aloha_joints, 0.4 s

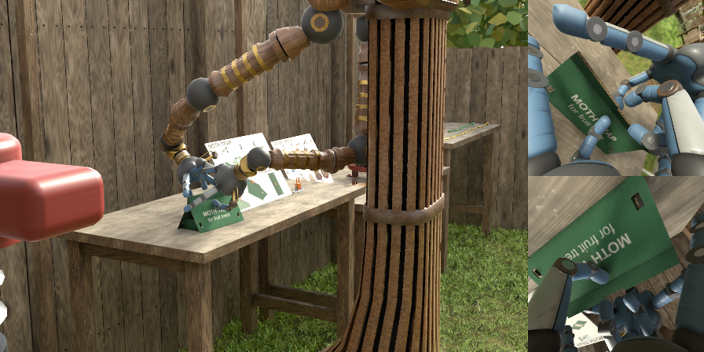R joints 69 -9 -122 91 -61 -73 58, 563 142 108, 82 -18 -55, 57 10 82, 43, tips 0 -30 164, 146 0 157, 0 33 163, -146 0 157. L joints 15 62 -103 52 99 -106 42, 555 128 100, -74 16 -66, -67 -9 73, 43, tips 0 33 163, 147 0 157, -1 -29 164, -146 0 157. Torso joints 541. Base. Camera -731 2265 615, 44 -88 -17, -89 -45 -1
[0.268, 1.089, -1.805, 0.913, 1.720, -1.853, 0.741, 0.22, 0.000, 0.033, 0.163, 0.147, 0.000, 0.157, -0.001, -0.029, 0.164, -0.146, 0.000, 0.157, 1.213, -0.165, -2.134, 1.587, -1.060, -1.267, 1.009, 0.22, 0.000, -0.030, 0.164, 0.146, 0.000, 0.157, 0.000, 0.033, 0.163, -0.146, 0.000, 0.157, 0.541, 0.000, 0.000, 0.000]

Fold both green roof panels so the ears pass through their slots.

[0.248, 1.089, -1.795, 0.877, 1.719, -1.859, 0.722, 0.24, 0.000, 0.032, 0.163, 0.147, 0.000, 0.156, 0.000, -0.033, 0.164, -0.147, 0.000, 0.157, 1.196, -0.157, -2.135, 1.591, -1.059, -1.281, 1.020, 0.25, 0.000, -0.034, 0.164, 0.146, 0.000, 0.157, 0.000, 0.033, 0.163, -0.146, 0.000, 0.157, 0.541, 0.000, 0.000, 0.000]
